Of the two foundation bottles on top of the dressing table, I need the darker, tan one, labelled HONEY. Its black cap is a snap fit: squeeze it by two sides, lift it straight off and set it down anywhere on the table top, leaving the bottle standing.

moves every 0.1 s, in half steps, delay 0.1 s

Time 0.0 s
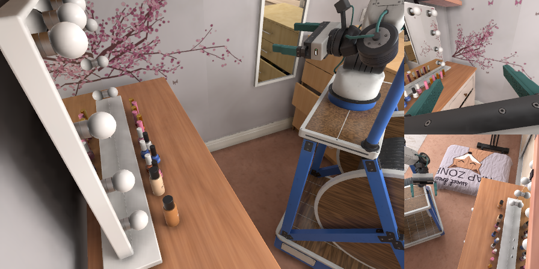C539 R558563435428509569566477572110

hold
R494502498500498500500
R482506496499496497496
R466514489498492495500
R451520484496486494485
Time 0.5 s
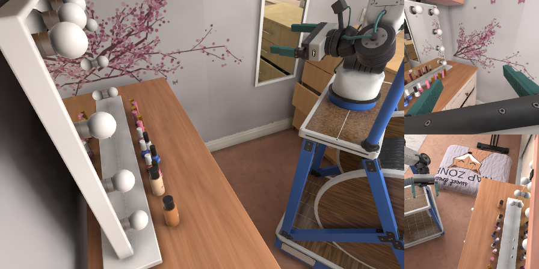C539 R554565433426511566563477574110

R436528472495480492500
R423532461493476491474
R416536450493474489500
R416540444492474488489
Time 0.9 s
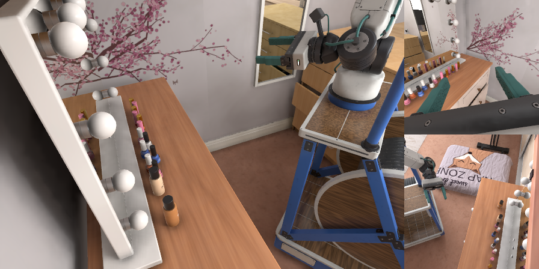C539 R538572425417519552548476585084

R420540434492472488500
R422540429492470488488
R426540424492470486500
R431540421492472486489
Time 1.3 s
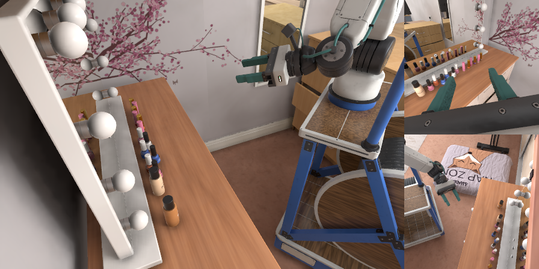C539 R520581410410530533527478594061

R434538418492472488500
R435540416492472488500
R440540414492470488500
R443540413492470488500
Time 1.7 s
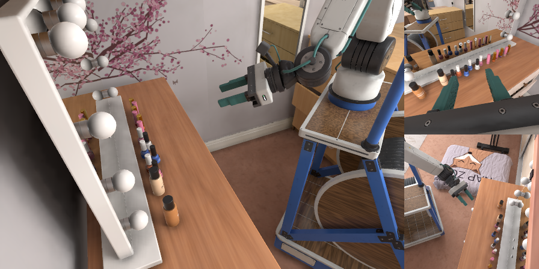C539 R507589394409539515508482598050

R445540412492472488500
R448542410492472488500
R450544411492472488500
R450546411492470488500
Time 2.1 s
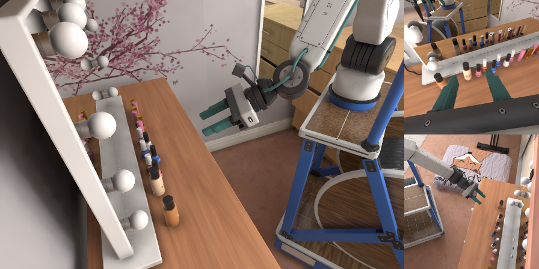C539 R495598375412547494486488598050

R453546412492472488500
R457546416492474488500
R463544427493476489500
R470540442495480492500
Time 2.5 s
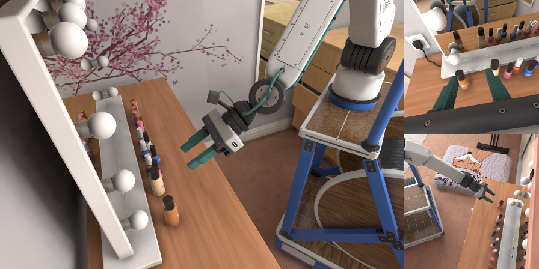C539 R485609357420554474467495594050

R479530458496484494500
R484522473497488497500
R492510486
R498504495498498499500
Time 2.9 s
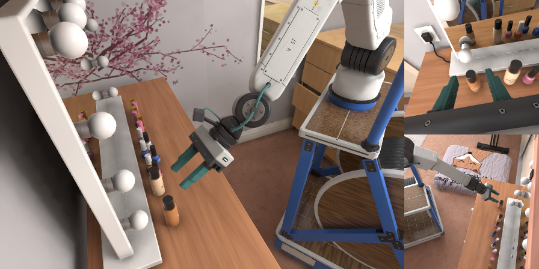C539 R481615349425556465457499590050

hold
hold
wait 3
R501498498
hold
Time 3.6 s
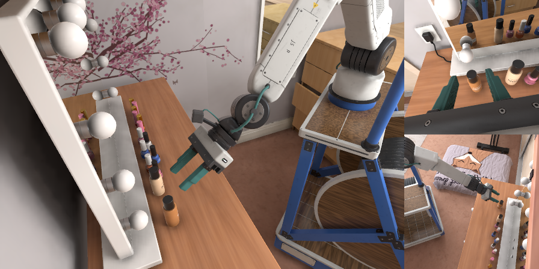C539 R481615348425556464456500590050

R500498500
hold
hold
R491506495500500500485
R481514487
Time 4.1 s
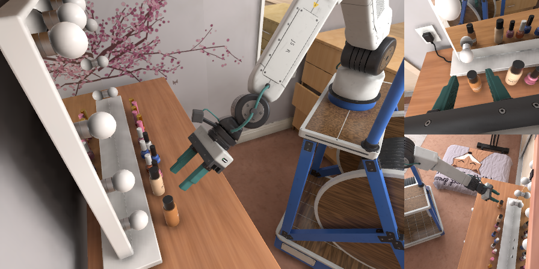C539 R480615348425556464456500590050

R473532481
R469544480
R474544484
R483534489500500500492
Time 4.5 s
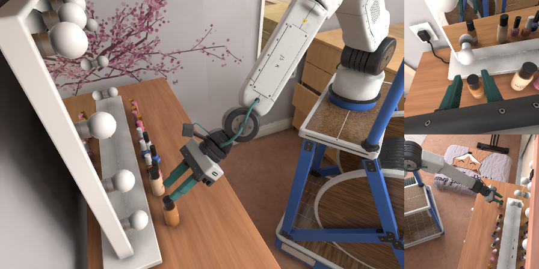C539 R474622344425556464456500590035

R491526495
R497522497
R501518498
R500518500
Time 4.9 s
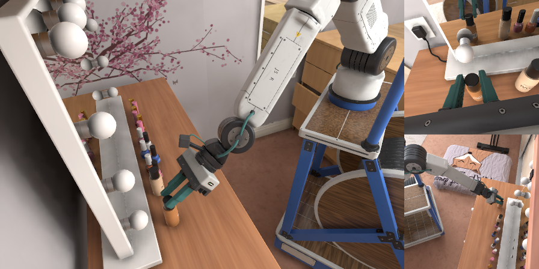C539 R472628343425556464457500590027

R500514500
R500512500
R502512501
R500510500
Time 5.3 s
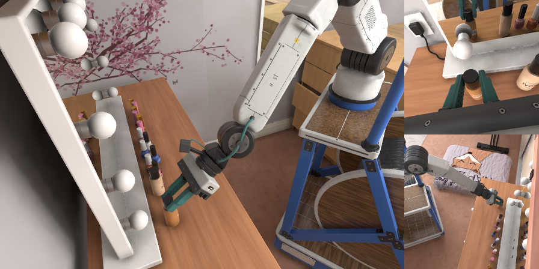C539 R473632343425556464456500590027

R500506500
hold
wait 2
R502504501501500498473
hold
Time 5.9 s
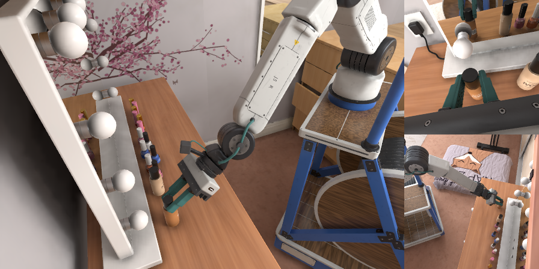C539 R472632343425556464457500590027

hold
hold
hold
hold
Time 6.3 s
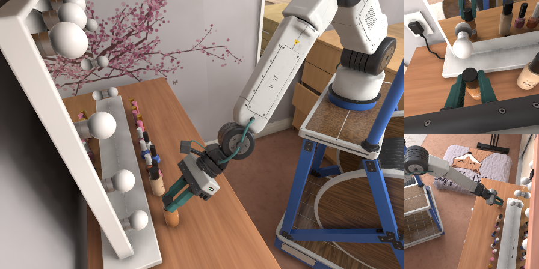C539 R473632343425556464457500590024

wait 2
R500500500
R500496500
R500488500
R501484503
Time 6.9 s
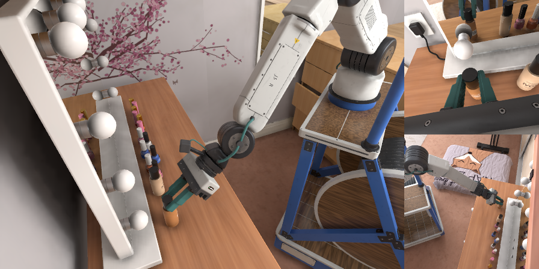C539 R473631343425556464457500590024

R500474500
R500470500
R500472500
R500480500
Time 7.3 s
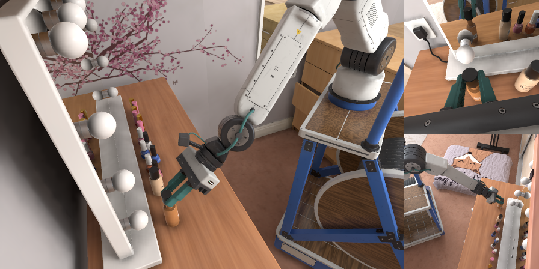C539 R473625343426556464456500590024

R500490500
R500496500
hold
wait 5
R507500511
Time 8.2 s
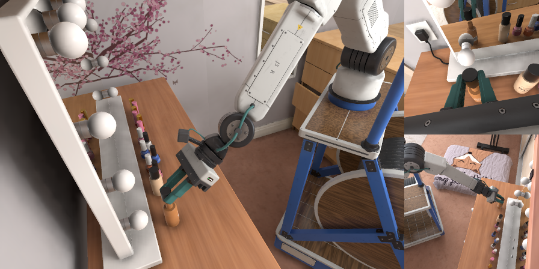C539 R473624343426556464457500590024

R515500523
R524502539
R531512550500502500500
R529540547
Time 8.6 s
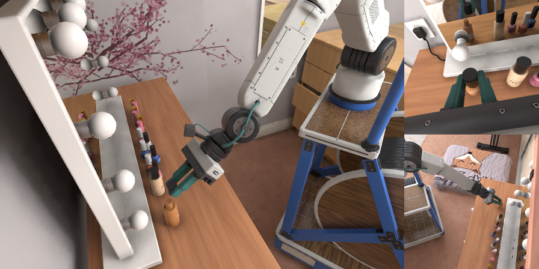C539 R476624349425556464457500590024

R524570539500502500500
R514582526500504500500
R508580514
R503564503
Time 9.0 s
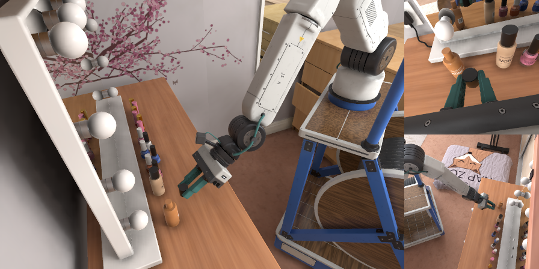C539 R481641357425556466459500591024

R500546500
R500528500
R500518500
R500508500
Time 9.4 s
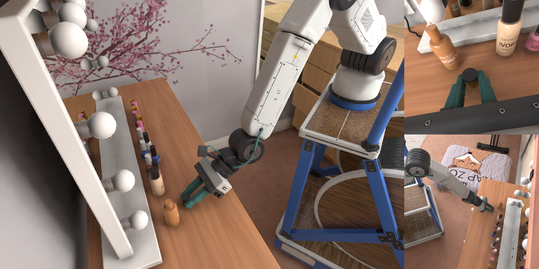C539 R481649357425556466459500591024

R502504501500502500500
hold
hold
R500500500500500500522
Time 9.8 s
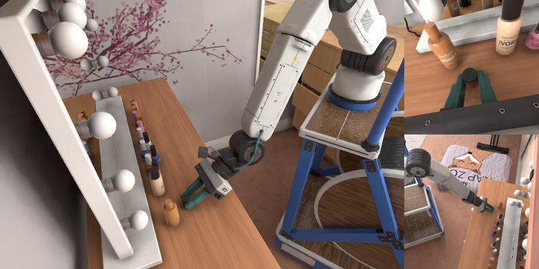C539 R481649357424556466460500591024

hold
hold
hold
hold
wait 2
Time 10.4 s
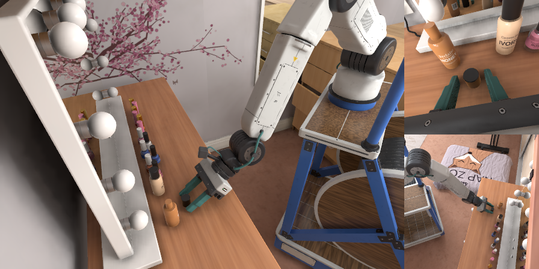C539 R481649357424556466460500591046

hold
R503490503
R507476505
R511456504
R515440506
R522426510
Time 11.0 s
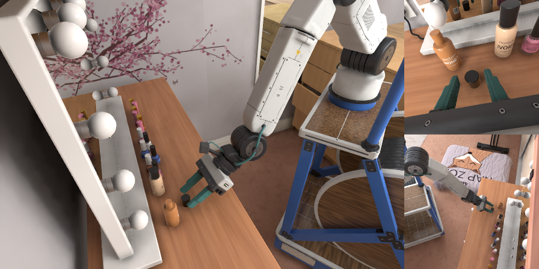C539 R483642358424556466460500591046

R526420512
R526426510
R522438510
R514456507
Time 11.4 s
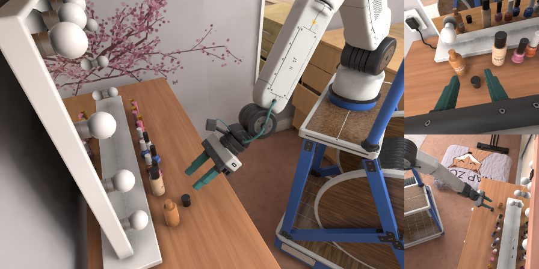C539 R488626360424556466460500591046

R509472503
R506488502
R502496501
hold
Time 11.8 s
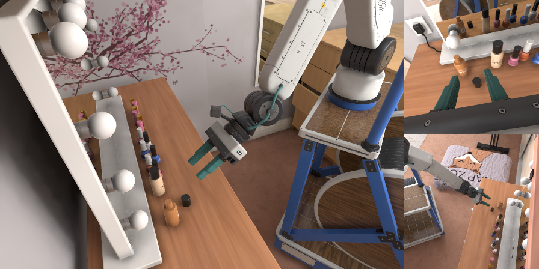C539 R490621361424556466460500591046

hold
hold
hold
hold
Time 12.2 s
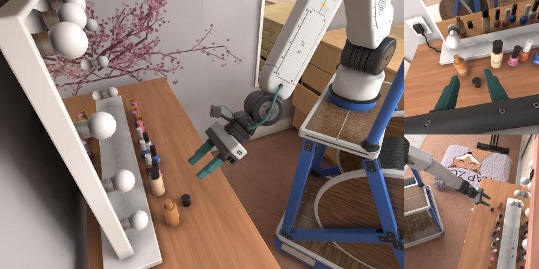C539 R490621361424556466460500591046

hold
hold
hold
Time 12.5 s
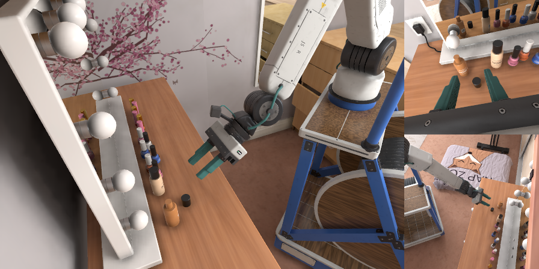C539 R490621361424556466460500591046

hold
hold
hold
hold
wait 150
done
